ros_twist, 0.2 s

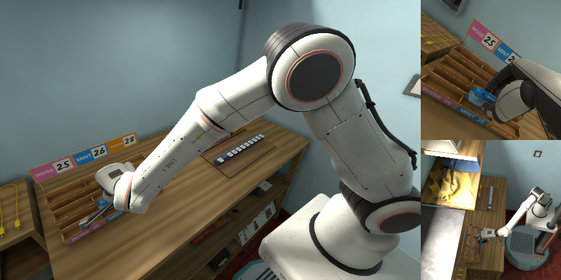R 591 471 924, 31 4 -95, 94 12 32, 19, tips 21 46 176, 34 85 178, 9 86 178, -14 60 80, -31 59 72. Base. Camera 56 459 1493, 65 -48 -59, -57 -82 4

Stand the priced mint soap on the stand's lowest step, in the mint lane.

twist: {linear: {x: 0.013, y: 0.002, z: -0.061}, angular: {x: -0.01, y: -0.04, z: -0.05}}
gripper: {position: 0.004}
thumb: {thumb_x: 0.000, thumb_y: 0.000, thumb_z: 0.000}
index: {index_x: 0.000, index_y: 0.000, index_z: 0.000}
middle: {middle_x: 0.000, middle_y: 0.000, middle_z: 0.000}
ring: {ring_x: 0.000, ring_y: 0.000, ring_z: 0.000}
little: {little_x: 0.000, little_y: 0.000, little_z: 0.000}
cmd_vel: {linear: {x: 0.000, y: 0.000}, angular: {z: 0.00}}
